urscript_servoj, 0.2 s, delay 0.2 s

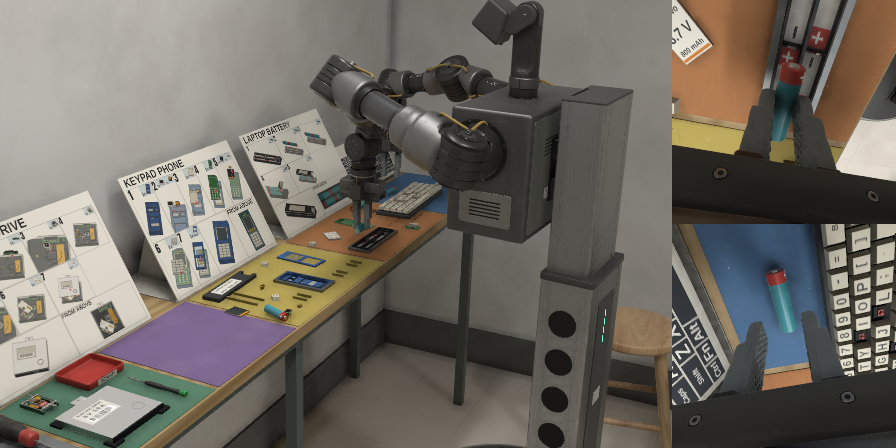R joints 98 29 -133 38 -70 35 6, 650 -485 71, 0 0 -100, -99 -12 0, 30. L joints 108 -12 -122 89 -55 18 107, 479 -45 61, 0 0 -100, -100 -10 0, 17. Torso joints 680. Base. Camera -670 1820 811, 52 -79 -32, -83 -55 1
servoj([1.7186, 0.5009, -2.3251, 0.6715, -1.2151, 0.6069, 0.1085]) # right
rq_move(185) # right
servoj([1.8872, -0.2017, -2.1250, 1.5542, -0.9584, 0.3224, 1.8664]) # left
rq_move(216) # left
set_torso([0.680])
set_base([0.000, 0.000, 0.0000])

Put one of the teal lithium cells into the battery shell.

servoj([1.7182, 0.5001, -2.3261, 0.6700, -1.2150, 0.6080, 0.1082]) # right
servoj([1.8466, -0.2100, -2.1441, 1.5347, -0.9498, 0.2943, 1.8574]) # left
rq_move(230) # left
set_base([0.000, 0.000, 0.0001])
